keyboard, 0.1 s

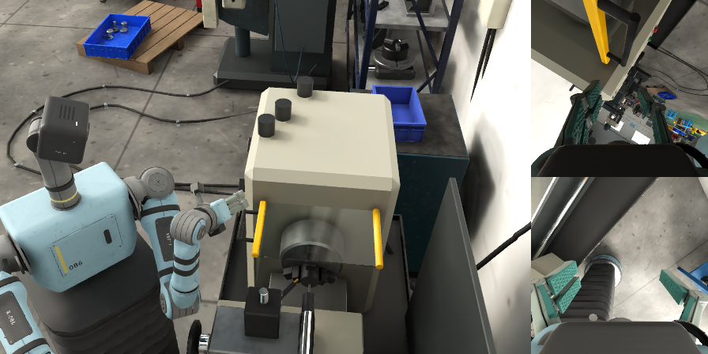R -297 1160 325, 0 100 0, -78 0 -62, 120. L -87 954 952, 33 49 80, -85 52 4, 60. Camera 2286, 0 67 74, 100 0 0

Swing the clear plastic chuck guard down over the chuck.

L> a1 r15 z20
